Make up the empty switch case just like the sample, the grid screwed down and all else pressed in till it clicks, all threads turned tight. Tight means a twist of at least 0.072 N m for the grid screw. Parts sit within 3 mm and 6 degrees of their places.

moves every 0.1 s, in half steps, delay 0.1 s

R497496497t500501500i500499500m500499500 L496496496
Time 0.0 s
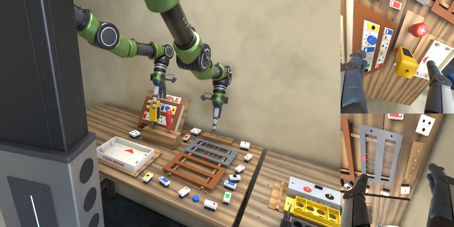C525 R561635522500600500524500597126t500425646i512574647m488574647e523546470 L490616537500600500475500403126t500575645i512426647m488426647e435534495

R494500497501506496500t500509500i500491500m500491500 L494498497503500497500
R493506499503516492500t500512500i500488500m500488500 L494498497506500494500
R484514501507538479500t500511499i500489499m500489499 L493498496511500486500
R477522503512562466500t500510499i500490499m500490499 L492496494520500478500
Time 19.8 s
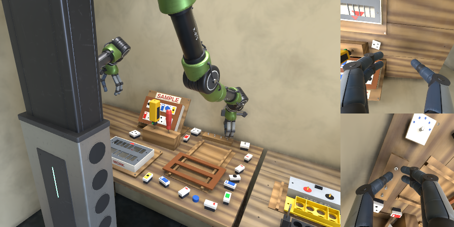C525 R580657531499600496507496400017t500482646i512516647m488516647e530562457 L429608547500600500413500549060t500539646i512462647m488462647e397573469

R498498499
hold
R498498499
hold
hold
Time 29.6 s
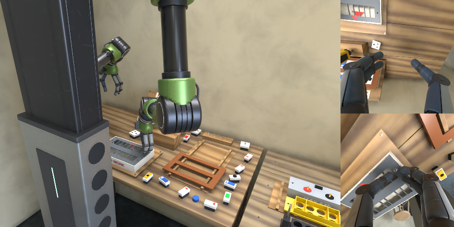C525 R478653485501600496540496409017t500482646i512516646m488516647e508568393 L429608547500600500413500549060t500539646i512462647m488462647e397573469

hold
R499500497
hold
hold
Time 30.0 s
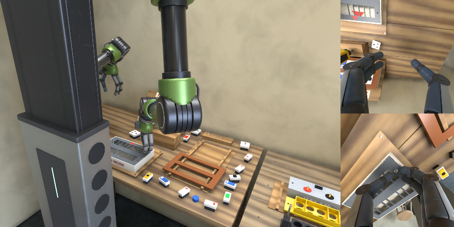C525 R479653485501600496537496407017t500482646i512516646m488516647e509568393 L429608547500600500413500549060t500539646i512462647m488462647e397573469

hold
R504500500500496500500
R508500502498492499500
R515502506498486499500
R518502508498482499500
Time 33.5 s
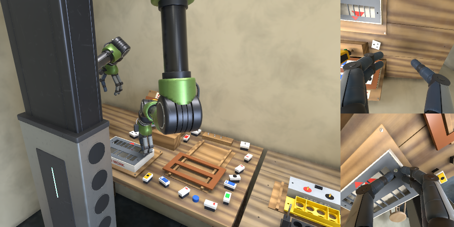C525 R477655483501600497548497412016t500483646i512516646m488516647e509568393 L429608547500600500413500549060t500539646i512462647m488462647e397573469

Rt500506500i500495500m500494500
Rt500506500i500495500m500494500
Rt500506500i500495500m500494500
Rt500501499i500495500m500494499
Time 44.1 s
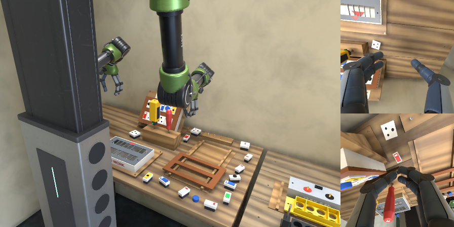C525 R524630534497600494572498430001t500491645i512511647m488507646e507571444 L429608547500600500413500549060t500539646i512462647m488462647e397573469

R337472576496416491500
R336488577500418493500
R336504570508420495500
R337530552519422500500
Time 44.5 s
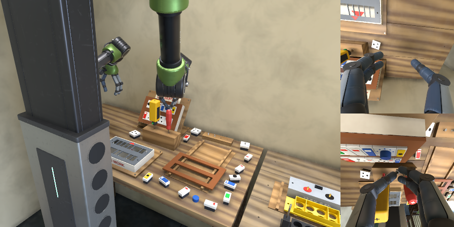C525 R499625545506599491595492469001t500491645i512511647m488507646e503567458 L429608548500600500413500549060t500539646i512462647m488462647e397573469

R343554530527426505500
R354580495535438507500
R370596461535456507500
R388600422527486505500
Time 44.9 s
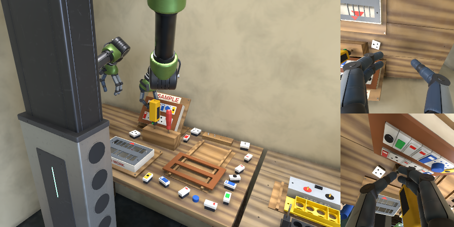C525 R475632552507600505599493508001t500491645i512511647m488507646e496564465 L428608548500600500413500549060t500539646i512462647m488462647e397573469

R400592394517514498500
R406572372504542498500
R406550361493562496500
R402528359485574503500
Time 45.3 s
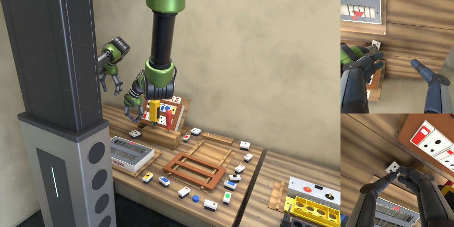C525 R457646539507598516599491508001t500491645i512511647m488507646e492569450 L428608547500600500413500549060t500539646i512462647m488462647e397573469

R398516361483580509500
R404510379482574515500
R416510399485562517500
R440512432489542514500
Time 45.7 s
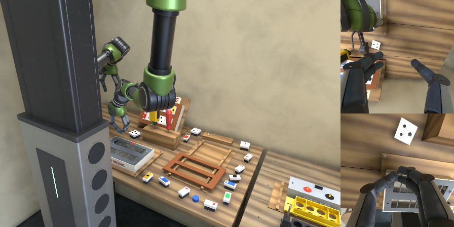C525 R442650517510599504595492469001t500491645i512511647m488507646e493572436 L428608547500600500413500549060t500539646i512462647m488462647e397573469

R464514458494524510500
hold
hold
R499502495
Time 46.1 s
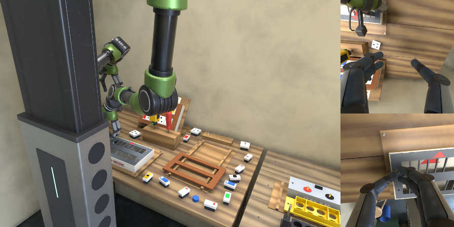C525 R434652509503600498588496452001t500491645i512511647m488507646e494573432 L428608547500600500413500549060t500539646i512462647m488462647e397573469

hold
hold
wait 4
R499502497500502500500
R499504497
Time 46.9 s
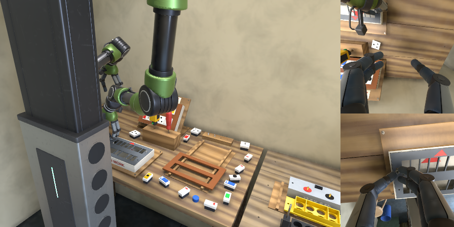C525 R434653508503600498588497452001t500491645i512511647m488507646e494573432 L428608547500600500413500549060t500539646i512462647m488462647e397573469

R498508499
R500510500
R500510500
hold
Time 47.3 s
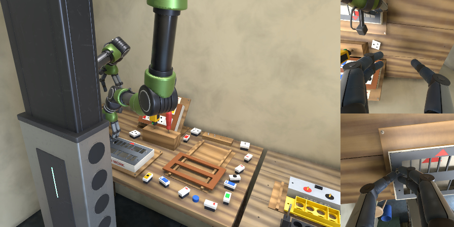C525 R434654508503600498587496451001t500491645i512511647m488507646e494573432 L428608547500600500413500549060t500539646i512462647m488462647e397573469

R501504498
hold
hold
hold
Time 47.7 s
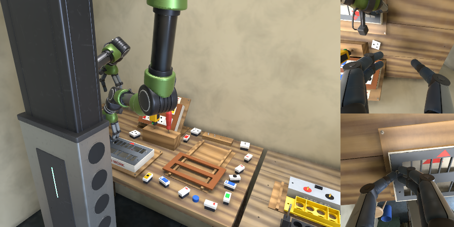C525 R434655509503600498587497451001t500491645i512511647m488507646e493573432 L428608547500600500413500549060t500539646i512462647m488462647e397573469

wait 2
R499500497t500501500i500498499
Rt500499500i500499500
Rt500498500i500502500m500502500
Rt500497500i500503500m500503500
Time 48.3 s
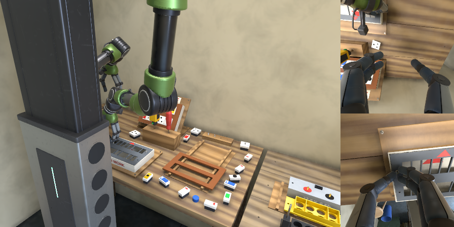C525 R434655508503600498587497451002t500490646i512511647m488507646e493573432 L428608547500600500413500549060t500539646i512462647m488462647e397573469

Rt500496500i500505500m500505500
R499498497t500495500i500505500m500507500
R499494497t500496500
R499490497t500497500i500501499
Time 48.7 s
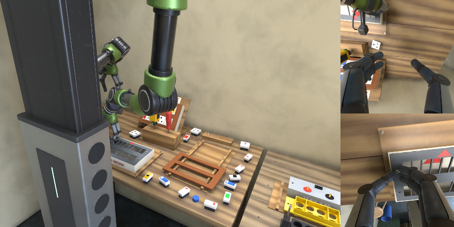C525 R434655508503600498587497451011t500486646i512515647m488512646e493573432 L428608547500600500413500549060t500539646i512462647m488462647e397573469

R501486498
R501486498
R501488498
hold
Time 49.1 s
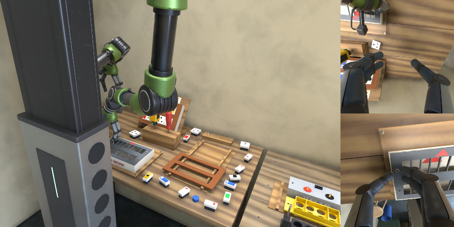C525 R434653508503600498587497451016t500483646i512516646m488516646e494573432 L428608547500600500413500549060t500539646i512462647m488462647e397573469

R499494497
hold
R499498497
hold
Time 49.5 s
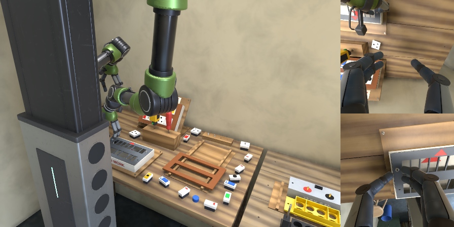C525 R434652509503600498587497451016t500483646i512516646m488516646e494573432 L428608547500600500413500549060t500539646i512462647m488462647e397573469

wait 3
R501496498
R503490502500502500500
R517482515500510507500
R535474535499520513500
R564470568498536522500
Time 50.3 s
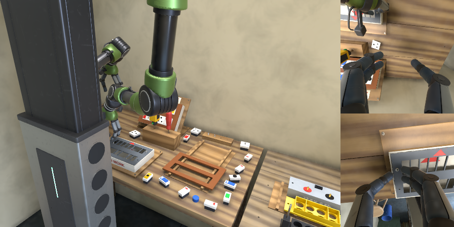C525 R435651509502600498587497450016t500483646i512516646m488516646e494573432 L428608547500600500413500549060t500539646i512462647m488462647e397573469

R590470599497544528500
R603470625496544526500
R603468640494534518500
R594458648488516505500
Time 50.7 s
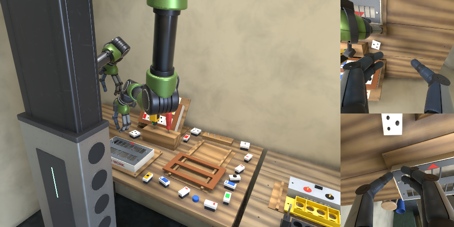C525 R446647522488599497574507434016t500483646i512516646m488516646e495573434 L428608547500600500413500549060t500539646i512462647m488462647e397573469

R585444648483498493500
R585424636477484484500
R594408616474478480500
R615402581474482485500
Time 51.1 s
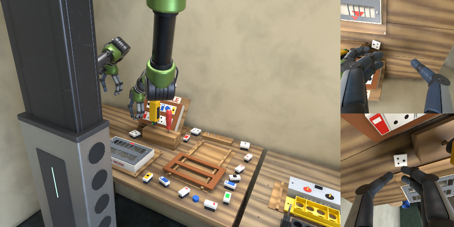C525 R460640545488599490572502430016t500483646i512516646m488516646e494568455 L428608548500600500413500549060t500539646i512462647m488462647e397573469

R636408545479490492500
R654428503486504501500
R664448469494516510500
R667470438503526515500
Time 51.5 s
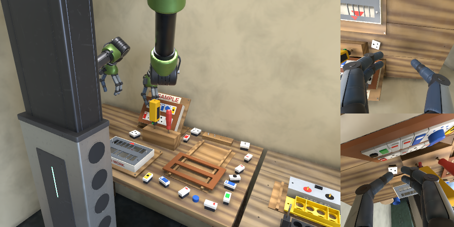C525 R479626555495597477576489436016t500483646i512516646m488516646e498561470 L428609548500600500413500549060t500539646i512462647m488462647e397573469

R663486417509536519500
R658502405515544518500
R655514403519554516500
R652536420518562508500
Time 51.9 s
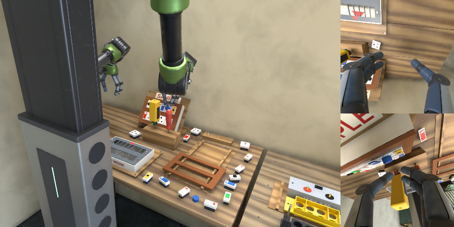C525 R505622545482597482565498424016t500483646i512516646m488516646e507567457 L429608547500600500413500549060t500539646i512462647m488462647e397573469

R650558447514566499500
R647582480507562488500
R640598506501558479500
R635610526496550472500
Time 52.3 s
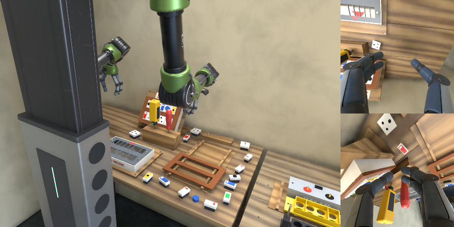C525 R528630536476597498536507407016t500483646i512516646m488516646e509571443 L429608547500600500413500549060t500539646i512462647m488462647e397573469

R627612537492542467500
R609606536490530466500
R587592530492522467500
R555568521495512476500
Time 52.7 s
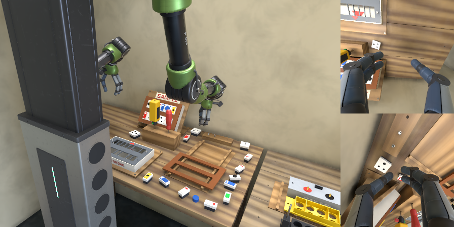C525 R549647540489599499512500401016t500483646i512516646m488516646e515568451 L429608548500600500413500549060t500539646i512462647m488462647e397573469

R528544512497506485500
R510522506
hold
hold
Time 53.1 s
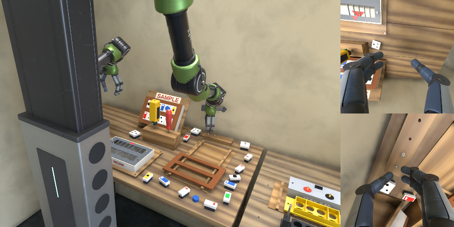C525 R557656543499600496507496400016t500483646i512516646m488516646e519564458 L429608547500600500413500549060t500539646i512462647m488462647e397573469

R498500499501500498500
hold
hold
hold
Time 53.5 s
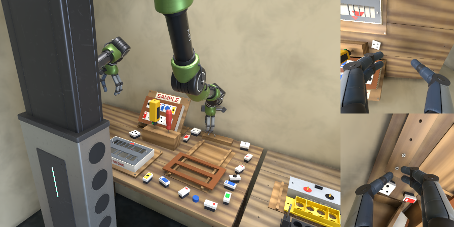C525 R557657543500600497507497400016t500483646i512516646m488516646e519564459 L429608547500600500413500549060t500539646i512462647m488462647e397573469

R499512497
R499526497
R499532497
R499528497
R501518498
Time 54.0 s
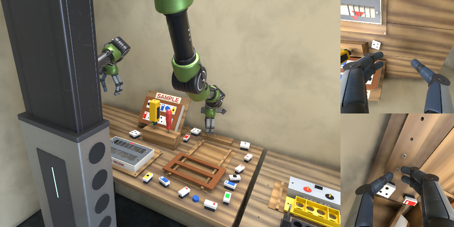C525 R557660543500600496507496400016t500483646i512516646m488516646e520563460 L429608547500600500413500549060t500539646i512462647m488462647e397573469

hold
hold
hold
hold
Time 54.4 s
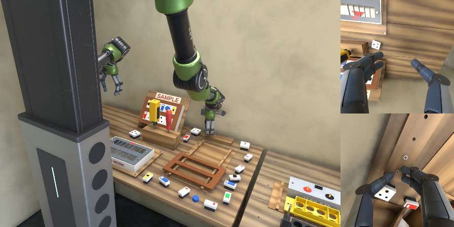C525 R557662543500600497507497400015t500484645i512516646m488516646e521562462 L428608547500600500413500549060t500539646i512462647m488462647e397573469

hold
R498500496t500504500i500496500m500496500
R499498495
Rt500504500i500496500m500496500
Rt500504500i500495500m500495500
Rt500504500
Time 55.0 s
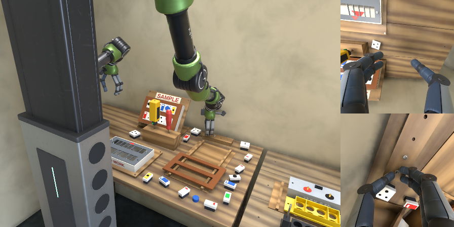C525 R557662543500600497507497400008t500487645i512513646m488512646e521563461 L429608547500600500413500549060t500539646i512462647m488462647e397573469

Rt500504500i500495500m500495500
Rt500499500i500499500m500495500
Rt500501500m500499500
Ri500498499
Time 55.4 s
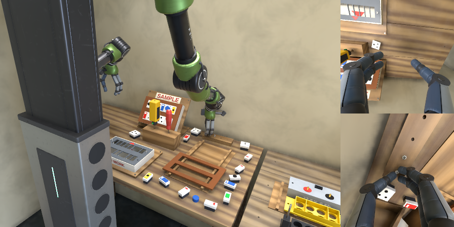C525 R557662543500600497507497400002t500490645i512510647m488507647e521563461 L429608547500600500413500549060t500539646i512462647m488462647e397573469

Rt500503499
hold
Ri500497499
hold
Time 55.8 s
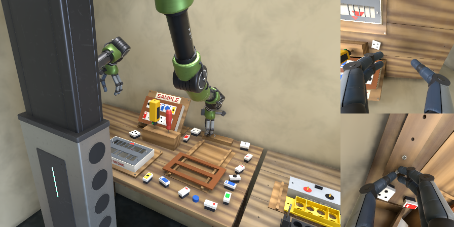C525 R557662543500600497507497400001t500490645i512510647m488507647e521563461 L429608547500600500413500549060t500539646i512462647m488462647e397573469

Rt500501500
hold
hold
R498496499
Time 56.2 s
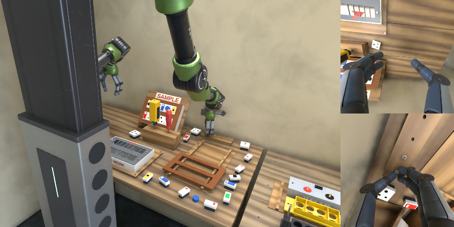C525 R557662543500600497507497400001t500490645i512510647m488507647e521563461 L429608547500600500413500549060t500539646i512462647m488462647e397573469

R498490499
R497470498
R490448497500498500500
R466418487503494499500
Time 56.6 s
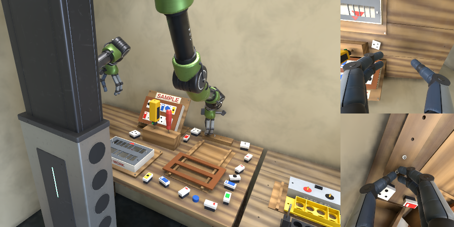C525 R557661543500600497507497400002t500490646i512510647m488507647e520563460 L429608547500600500413500549060t500539646i512462647m488462647e397573469

R439394473503488499500
R415380459504484498500
R403374448504480498500
R396376441503480499500
